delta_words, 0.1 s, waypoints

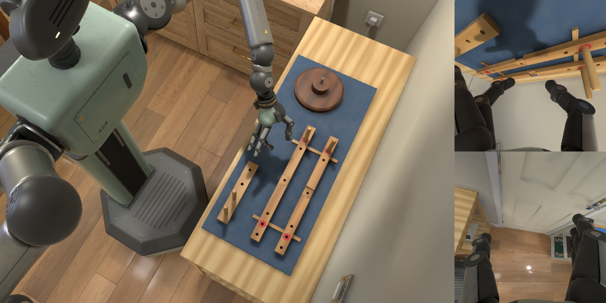R -270 963 -124, 58 67 -47, -33 -34 -88, 126, tips 0 -75 145, 23 74 147, 0 74 147, -23 74 147. L 160 1274 527, 29 79 -54, 86 3 50, 49, tips 0 34 145, 23 -102 130, 0 -33 147, -23 -101 130. Base. Camera 1417, -1 93 36, 100 1 0

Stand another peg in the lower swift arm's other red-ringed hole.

R left 1 up 1 away 1 tipaway 0 L left 59 up 1 near 47 cw 9 open 1t500501500i500500500m500500500r500500499 B500500500
